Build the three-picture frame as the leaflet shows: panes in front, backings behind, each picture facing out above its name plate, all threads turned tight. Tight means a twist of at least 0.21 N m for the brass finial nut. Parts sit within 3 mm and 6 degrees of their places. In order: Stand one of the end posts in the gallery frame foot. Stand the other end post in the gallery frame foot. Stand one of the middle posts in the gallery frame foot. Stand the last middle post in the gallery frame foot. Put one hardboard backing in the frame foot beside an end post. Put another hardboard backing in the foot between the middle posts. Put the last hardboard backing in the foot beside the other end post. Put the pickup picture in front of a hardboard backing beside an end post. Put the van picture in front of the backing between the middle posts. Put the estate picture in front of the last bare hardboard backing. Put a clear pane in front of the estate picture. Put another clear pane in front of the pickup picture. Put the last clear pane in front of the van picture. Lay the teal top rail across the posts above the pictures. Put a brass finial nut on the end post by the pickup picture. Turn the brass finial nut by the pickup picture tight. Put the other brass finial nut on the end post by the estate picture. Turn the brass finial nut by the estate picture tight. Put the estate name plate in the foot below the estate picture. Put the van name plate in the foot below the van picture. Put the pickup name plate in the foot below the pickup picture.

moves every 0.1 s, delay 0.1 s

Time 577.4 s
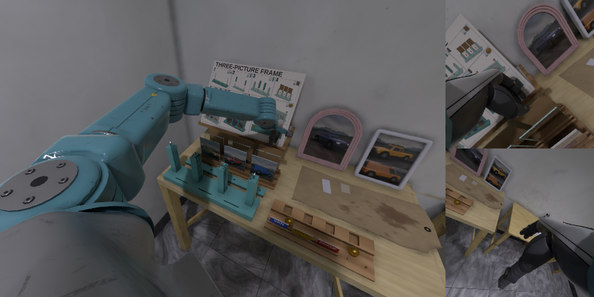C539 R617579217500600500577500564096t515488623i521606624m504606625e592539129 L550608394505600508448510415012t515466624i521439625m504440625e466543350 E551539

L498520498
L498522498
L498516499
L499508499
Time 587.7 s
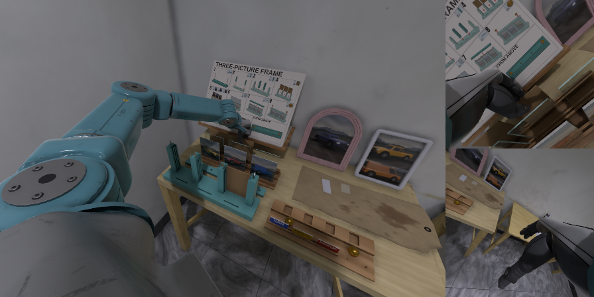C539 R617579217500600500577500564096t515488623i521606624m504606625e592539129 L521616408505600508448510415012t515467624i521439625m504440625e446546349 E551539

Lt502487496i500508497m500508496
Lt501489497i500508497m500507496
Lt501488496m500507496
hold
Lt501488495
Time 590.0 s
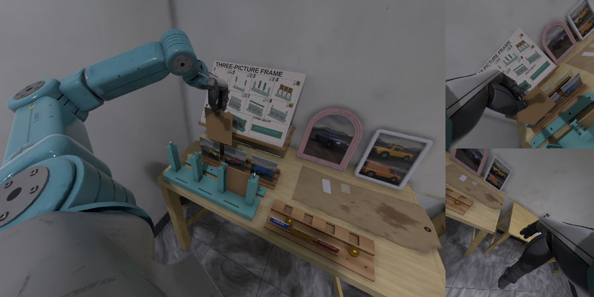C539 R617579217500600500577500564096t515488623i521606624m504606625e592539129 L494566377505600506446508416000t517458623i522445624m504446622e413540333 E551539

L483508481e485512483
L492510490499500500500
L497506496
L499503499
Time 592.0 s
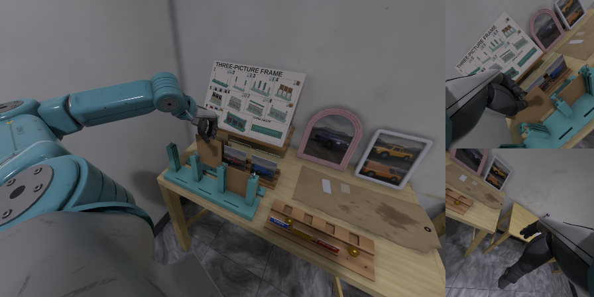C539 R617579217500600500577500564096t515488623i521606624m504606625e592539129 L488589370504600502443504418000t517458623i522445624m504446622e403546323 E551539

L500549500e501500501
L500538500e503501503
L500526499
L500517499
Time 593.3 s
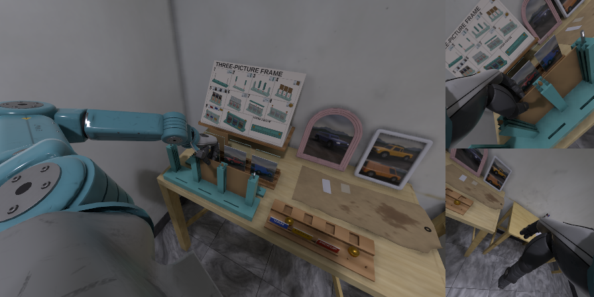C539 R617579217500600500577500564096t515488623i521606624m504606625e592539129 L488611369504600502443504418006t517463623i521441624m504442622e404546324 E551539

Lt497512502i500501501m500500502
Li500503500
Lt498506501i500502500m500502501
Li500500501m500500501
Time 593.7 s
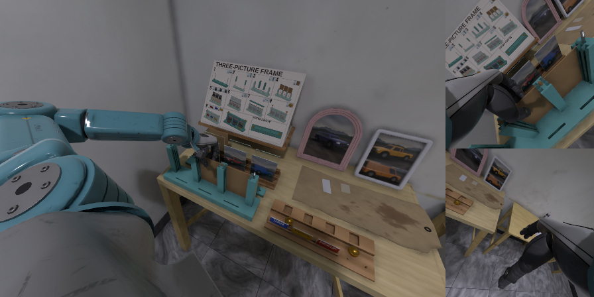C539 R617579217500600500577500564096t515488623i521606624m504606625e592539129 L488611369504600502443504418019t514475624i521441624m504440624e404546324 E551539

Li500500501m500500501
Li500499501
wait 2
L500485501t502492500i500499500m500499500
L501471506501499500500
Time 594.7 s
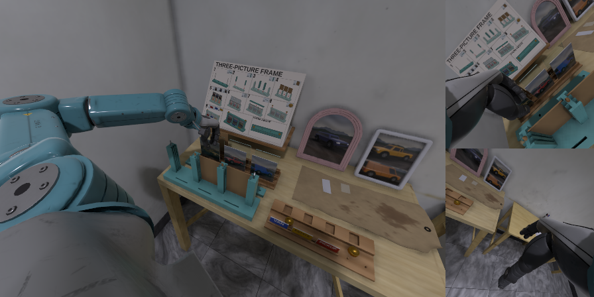C539 R617579217500600500577500564096t515488623i521606624m504606625e592539129 L489598382505600503445505417014t515469624i521440625m504440625e407545327 E551539

L509499567503498499500i500499500m500499500
L509501567503498500500m500499500
L509508564503498500500
L508515557503498500500e543495522
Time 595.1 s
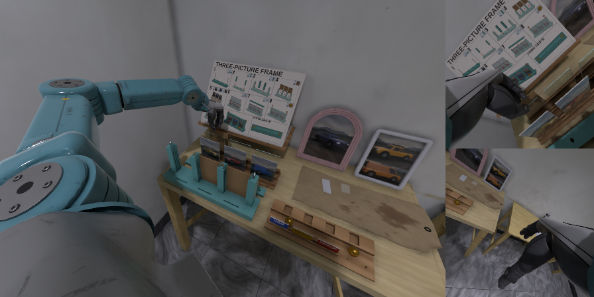C539 R617579217500600500577500564096t515488623i521606624m504606625e592539129 L493598410505600506447508416012t515467624i521440625m504439625e421541339 E551539

L504522537e533499515
L501524518e519503507
L499518506e508505503
Le502501500
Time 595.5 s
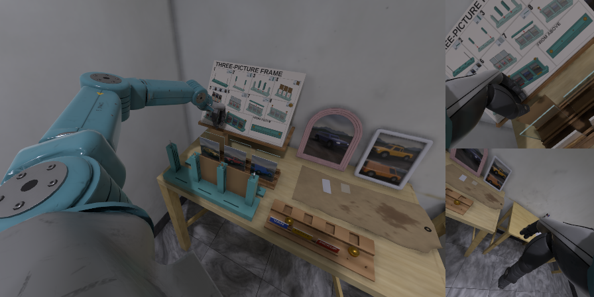C540 R617579217500600500577500564096t515488623i521606624m504606625e592539129 L495607423505600508448509415012t515467624i521440625m504439625e435541346 E551539

L500501501501500500500
L500500500
hold
L499506499
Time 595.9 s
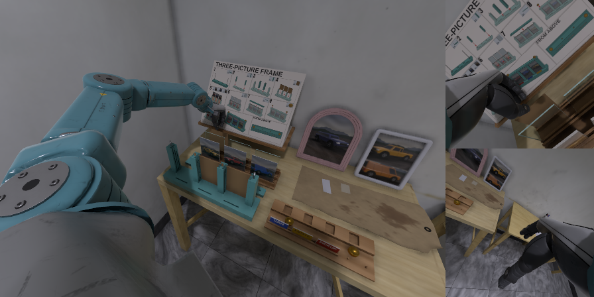C539 R617579217500600500577500564096t515488623i521606624m504606625e592539129 L495607424505600509448510415012t515467624i521440625m504439625e436541346 E551539

L498515498
L497521497
L498520498
L499513499
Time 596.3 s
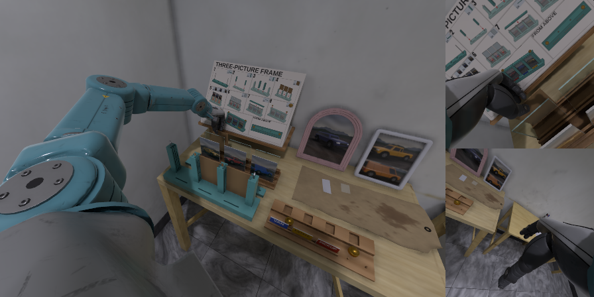C539 R617579217500600500577500564096t515488623i521606624m504606625e592539129 L494614423505600508448510415012t515467624i521440625m504439625e436542346 E551539

hold
L500501500
hold
hold
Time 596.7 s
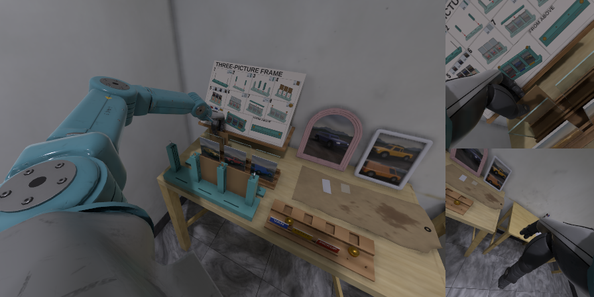C539 R617579217500600500577500564096t515488623i521606624m504606625e592539129 L494616423505600509448510415012t515467624i521440625m504439625e437543346 E551539

L500500500t502488497i500508497m500508496
Lt502487496
Lt502487496i500508497m501508496
Lt502489497i499508497m501507496
Lt501488496m501507496
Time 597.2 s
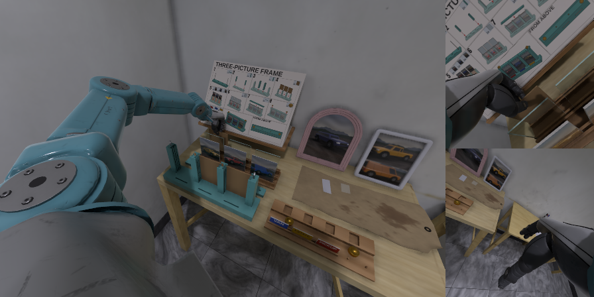C540 R617579217500600500577500564096t515488623i521606624m504606625e592539129 L494616423505600509448510415000t517459622i522445624m504445622e437543346 E551539

Lm500507496
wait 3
L500488500498500501500
L500473500496500502500
L500457500495500502500
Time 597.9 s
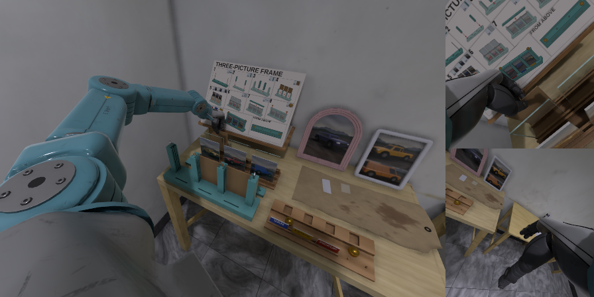C540 R617579217500600500577500564096t515488623i521606624m504606625e592539128 L494613423504600507448508415000t516458623i521445624m504446622e436543346 E551539

L499448498496500502500
L498442497498501501500
L498439496
Re499500500 L494439493e490486495
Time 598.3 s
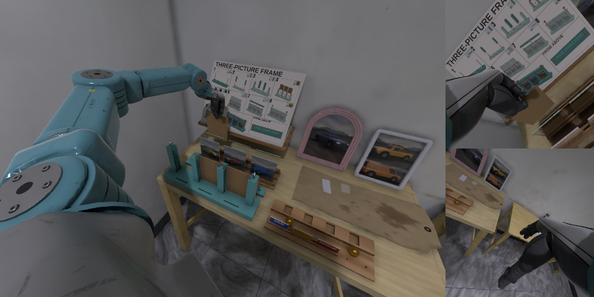C540 R617579217500600500577500564096t515488623i521606624m504606625e592539129 L493591422502600503447503415000t517458623i521445624m504447621e433538345 E551539

L491443487
L480454476499501499500
L471468465
L464484457
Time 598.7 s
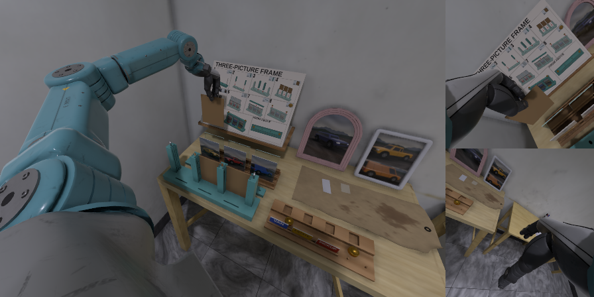C539 R617579217500600500577500564096t515488623i521606624m504606625e591539129 L487569414503600502446504416000t517458623i521445624m504447621e426535342 E551539

L461495453
L460500453499501500500e461530466
L462501454499501499500e467531466
L468503461e476527470
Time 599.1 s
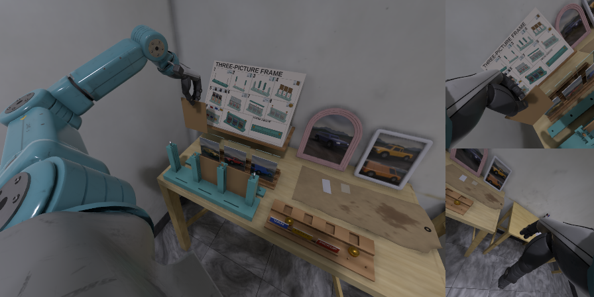C539 R617579217500600500577500564096t515488623i521606624m504606625e592539129 L472566395504600503446505416000t517458623i521445624m504447621e409545330 E551539

L475504469
L484507481
L491511489
hold
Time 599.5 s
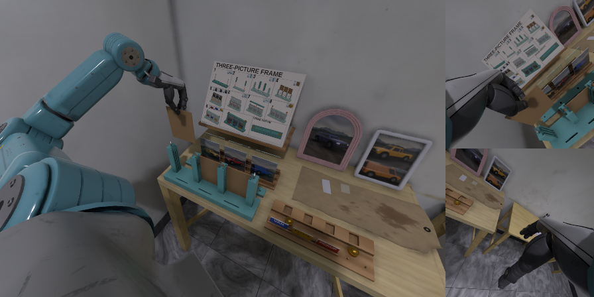C539 R617580217500600500577500564096t515488623i521606624m504606625e592540129 L463569384505600502446505416000t517458623i521445624m504447621e401555319 E551539

hold
hold
L500512501497504500500
L500522502495507500500
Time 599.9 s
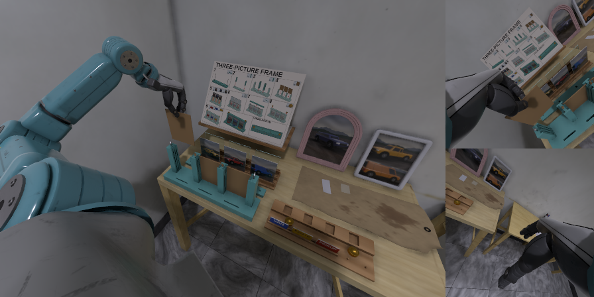C539 R617580217500600500577500564096t515488623i521606624m504606625e592540129 L462570383504600502445504417000t517458623i521445624m504447621e400555317 E551539

L500521502496506500500
L500514501
L500511500
L500510499
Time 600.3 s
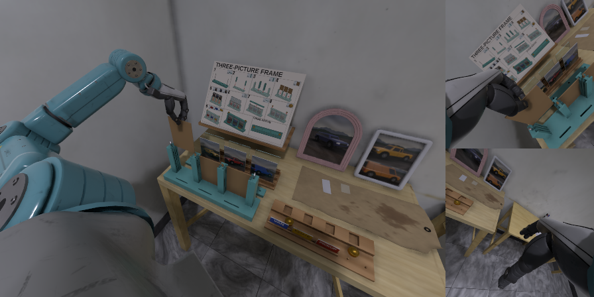C540 R617580217500600500577500564096t515488623i521606624m504606625e592539129 L462578384504600496439500420000t517458623i521445624m504447621e400555317 E551539

L500506499
L500502500
hold
hold
L500516500e499505497
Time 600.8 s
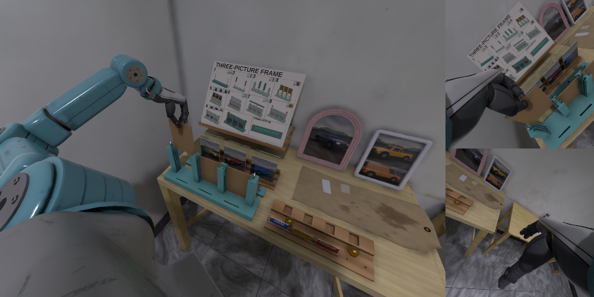C539 R617580217500600500577500564096t515488623i521606624m504606625e592539129 L462581384504600497439500420000t517458623i521445624m504447621e400556316 E551539

L500534500e497507493
L500549500e497510491
L500553500500500500500e498507493
L500548500e499506495
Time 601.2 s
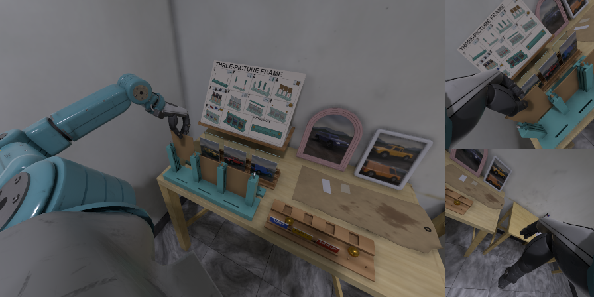C540 R617579217500600500577500564096t515488623i521606624m504606625e592539129 L462595383504600496439499420000t517458623i521445624m504447621e398558313 E551539

L500538500e500504498
L500526500500500500500e501503500
L500518500
L500508500
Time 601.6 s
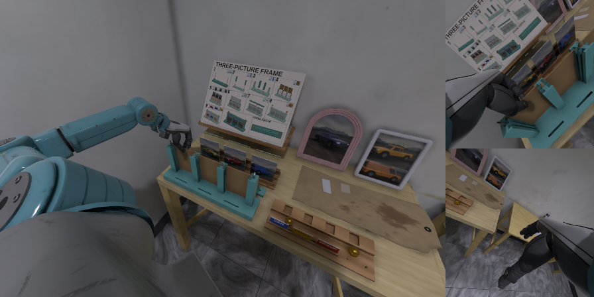C540 R617579217500600500577500564096t515488623i521606624m504606625e592539129 L462610383504600496439499421000t517458623i521445624m504447621e398560312 E551539

hold
hold
hold
L500500500t499506500i500496500m500495501
Lt500505500i499496500m500495500
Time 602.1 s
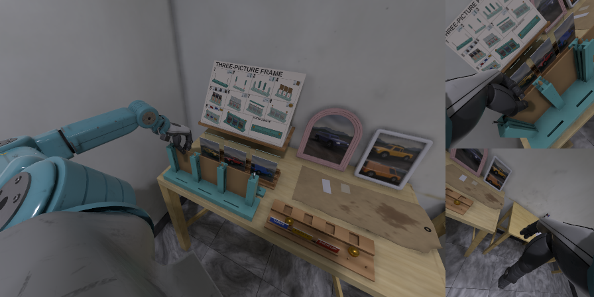C540 R617579217500600500577500564096t515488623i521606624m504606625e592539129 L462611384504600496439499421000t517458623i521445624m504447621e398560312 E551539

Lt501505500i499496500
Lt500507500i499496500m500494501
Lt498510501i500498500m500497502
Lt497511501i501500501m500500502
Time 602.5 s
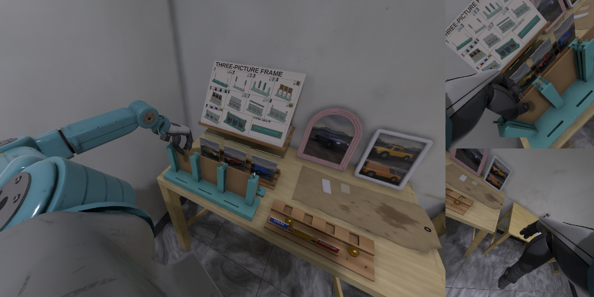C539 R617579217500600500577500564096t515488623i521606624m504606625e592539129 L462611384504600496439499421010t517466623i520440624m504441622e398560312 E551539

Lt497509501i501503500
Lm500501501
Li500501501m500500502
Lt499502501i500500501
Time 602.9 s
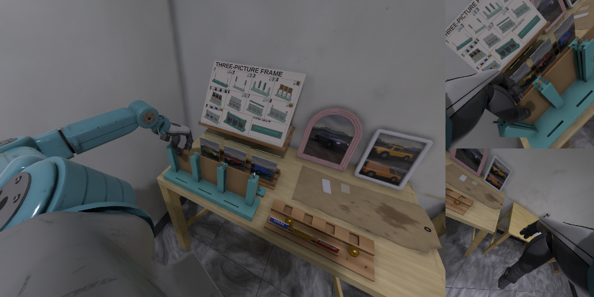C539 R617579217500600500577500564096t515488623i521606624m504606625e592539129 L462611384504600496439499421020t514476624i521442625m504441625e398560312 E551539

Lt499501500
Li500499500
hold
L500493500t502493500i500498500m500498500
L501480500
L513471502500499500500m500499500
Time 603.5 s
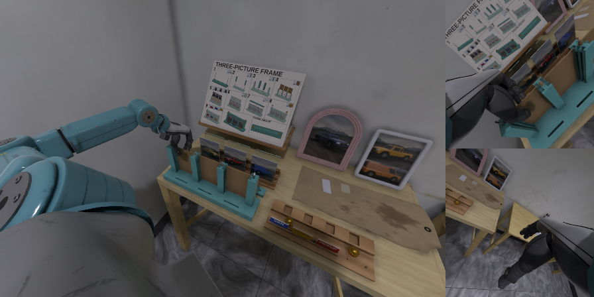C540 R617579217500600500577500564096t515488623i521606624m504606625e592539129 L462609384504600496439499420019t514474624i521440625m504440625e398560312 E551539

L532469504502498500500t501495500e511490521
L548477506503497500500i500501500m500501500e518487530
L559488508504497499500t500499500i500500501m499500500
L563497509505496499500t500498500i500501500m500501500
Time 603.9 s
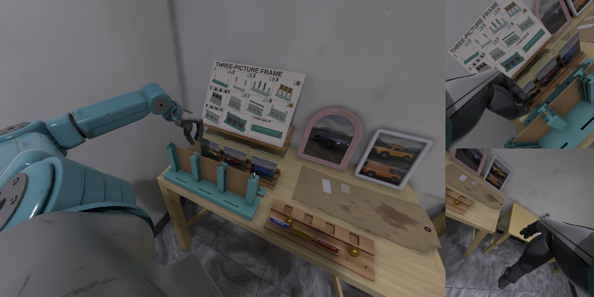C539 R617579217500600500577500564096t515488623i521606624m504606625e592540129 L477598386504600499442502419013t515468624i521440625m504440625e402556320 E551539

L564500509505496499500t501492498i500504499m500502499
L563504508505497499500t500499500i500499500m500499500
Re500500499 L559511507505497499500i500499500m500499500e549474534
L545519504e543488524
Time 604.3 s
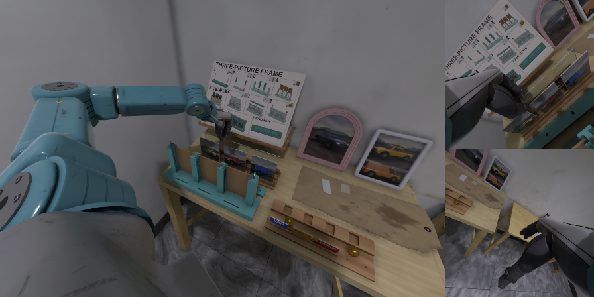C539 R617579217500600500577500564096t515488623i521606624m504606625e592539129 L503599390504600506446508416008t516464623i521441625m504440625e418542337 E551539

L525526502501499499500i500499500e528499514
L509521502e511503505
hold
hold
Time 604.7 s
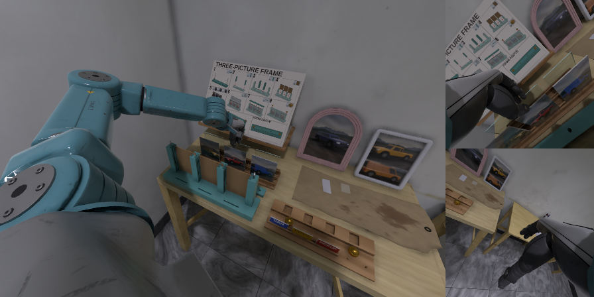C540 R617579217500600500577500564096t515488623i521606624m504606625e592539129 L513607391505600508448509415012t515467624i521439625m504440625e431539344 E551539

L500500500
hold
L500502500
L498510498
L497518496
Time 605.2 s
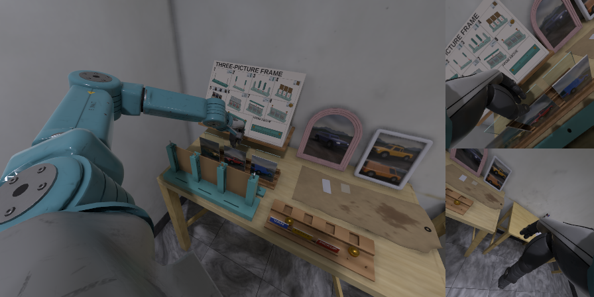C539 R617579217500600500577500564096t515488623i521606624m504606625e592539129 L513607391505600508448510415012t515467624i521439625m504440625e431539344 E551539

L498520497501499500500
L499516499
L500509500500500500500
hold
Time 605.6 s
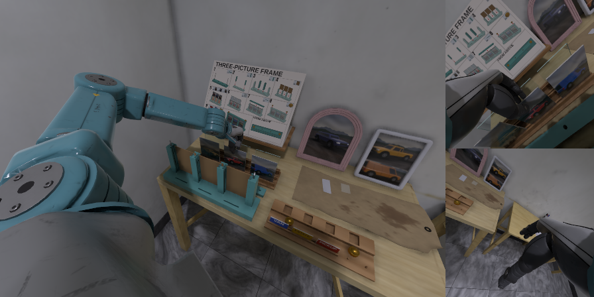C540 R617579217500600500577500564096t515488623i521606624m504606625e592539129 L512614390505599509448510415012t515467624i521439625m504440625e432541344 E551539

hold
hold
L500500500t502489497i500508497m500508496
Lt502488497
Lt502488497i500508497m501508496
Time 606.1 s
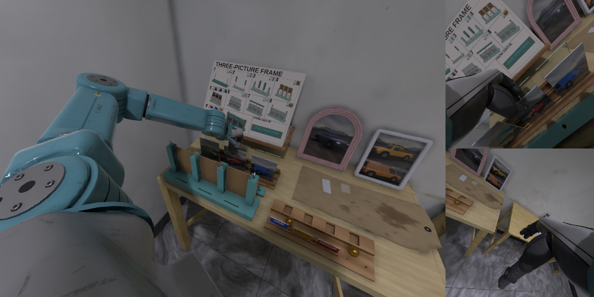C539 R617579217500600500577500564096t515488623i521606624m504606625e592539129 L512615390505599509448510415009t515465624i521441625m504441624e432541344 E551539

Lt501490497i500508497m501507496
Lt501489496m501507496
Lm500507496
Lt501489496i499507497
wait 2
L500488500498500501500
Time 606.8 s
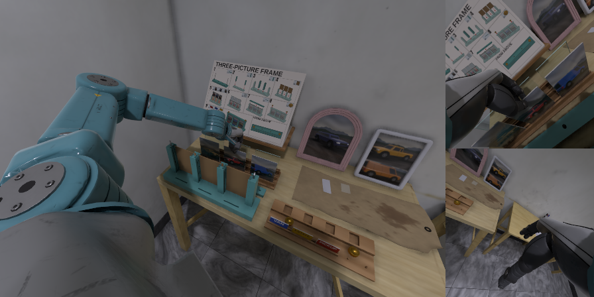C540 R617579217500600500577500564096t515488623i521606624m504606625e592539129 L512615390505599509448510415000t517458622i522445623m504446622e432541344 E551539

L500474500495500503500
L500457500495500503500
L499448499496500502500
L498442497
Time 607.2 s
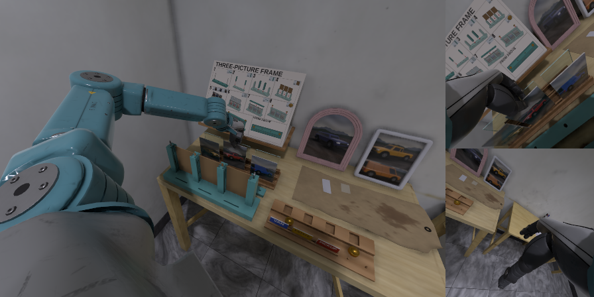C539 R617579217500600500577500564096t515488623i521606624m504606625e592539129 L512606390502600504448504415000t517458623i522445623m504447621e431539344 E551539

L497440496498501500500
L490441496
L481445495
L466455494499501501500
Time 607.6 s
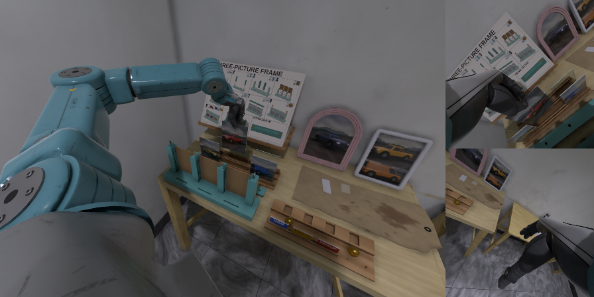C539 R617579217500600500577500564096t515488623i521606624m504606625e592539129 L510581388502600501447502415000t517458623i522445623m504447621e426536342 E551539

L453467493498501501500
L444482493
L440493493498500500500e467527473
L439499493e471532472
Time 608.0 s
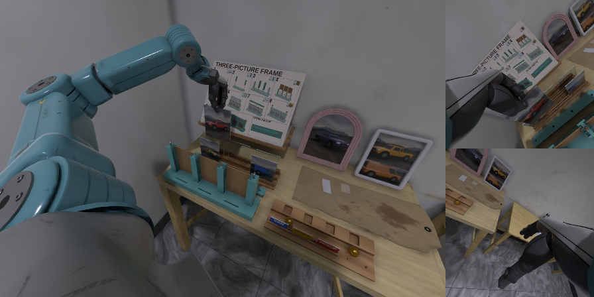C539 R617579217500600500577500564096t515488623i521606624m504606625e592539129 L492566385502600500446501416000t517458623i522445623m504447621e415540335 E551539

L442501494
L451502495499500501500
L461504496498500501500
L475507498
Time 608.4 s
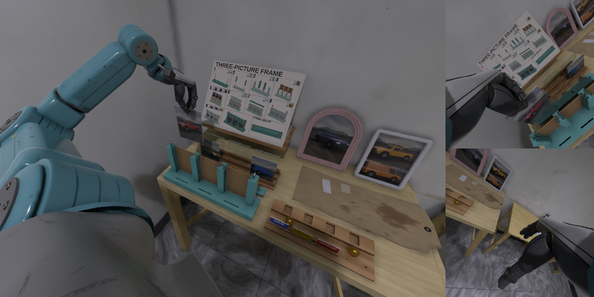C539 R617579217500600500577500564096t515488623i521606624m504606625e592539129 L469566382502600498446500416000t517458623i522445623m504447621e405552323 E551539

L486509499
L494507500
L499503500
hold
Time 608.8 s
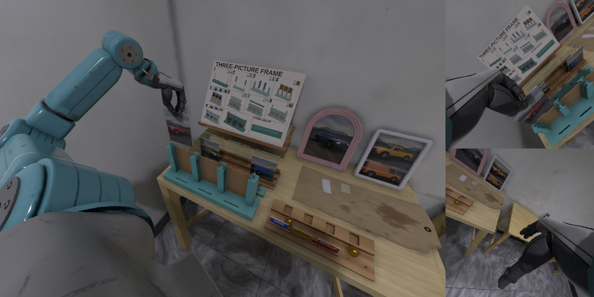C539 R617579217500600500577500564096t515488623i521606624m504606625e592539129 L461569381502600497446499416000t517458623i522445623m504447621e402556319 E551539

hold
hold
L500511500500503500500e499508496
L500521500500505499500
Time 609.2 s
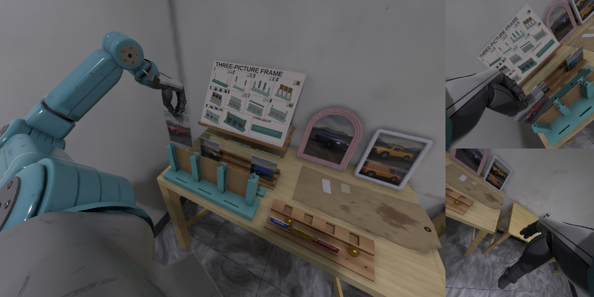C539 R617579217500600500577500564096t515488623i521606624m504606625e592539129 L461569381502600497446498416000t517458623i522445623m504447621e402555319 E551539

L500521500500504499500
L499515500
L500511499
L500510499
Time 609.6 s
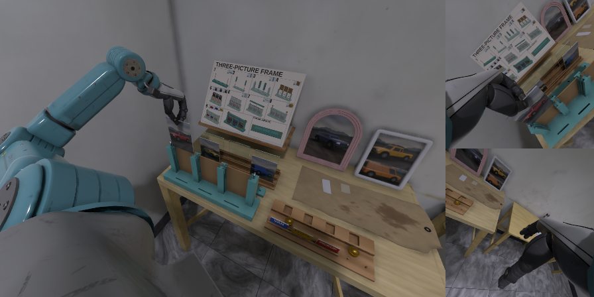C540 R617579217500600500577500564096t515488623i521606624m504606625e592539129 L462577381502600497442499419000t517458623i522445623m504447621e401559316 E551539

hold
L500502500
hold
hold
L500515500
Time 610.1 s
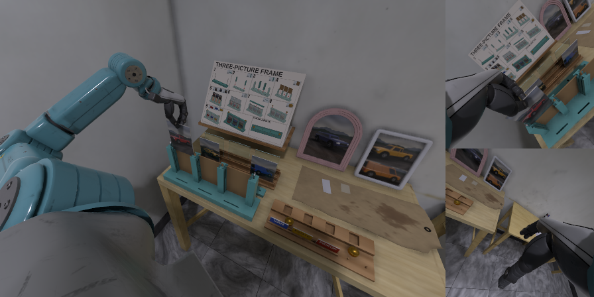C539 R617579217500600500577500564096t515488623i521606624m504606625e592539129 L461580381502600497442499419000t517458623i522445623m504447621e400559315 E551539

L500531501499501500500e497508492
L499543501e497511490
L499546501e497511489
L499542500e497509490
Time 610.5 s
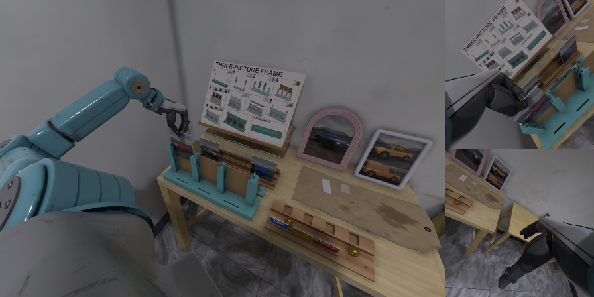C539 R617579217500600500577500564096t515488623i521606624m504606625e592539129 L461590381502600496441498419000t517458623i522445623m504447621e399562313 E551539

L499532499500500499500e498507492
L500522499e499505495
L500515500
L500508500
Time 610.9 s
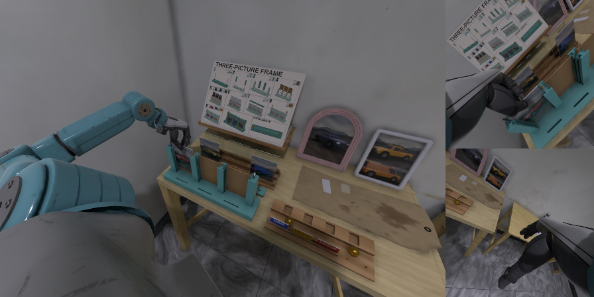C540 R617579217500600500577500564096t515488623i521606624m504606625e592539129 L461605381503600495441498419000t517458623i522445623m504447621e399565310 E551539

L500502500500501500500
hold
L500500500500500500500
L500500500
